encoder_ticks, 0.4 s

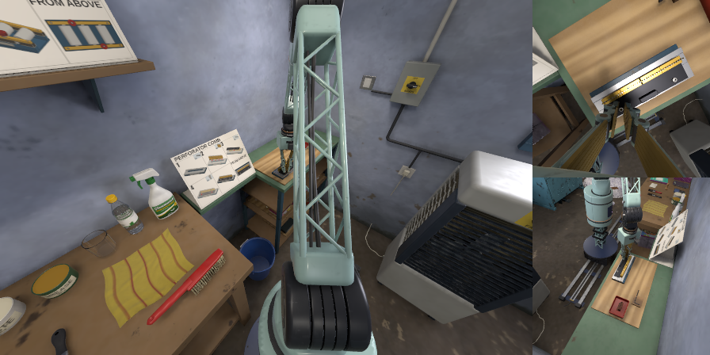R joints 50 44 103 0 33 167, 530 -599 915, 0 0 -100, -60 -80 0, 14. Torso joints 162. Base. Camera 36 147 1600, 50 -57 -65, -75 -66 0
2619,2553,3216,2049,2424,3946,14,162,0,0,2048

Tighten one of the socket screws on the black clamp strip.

2619,2552,3216,2048,2424,3722,14,162,0,0,2048
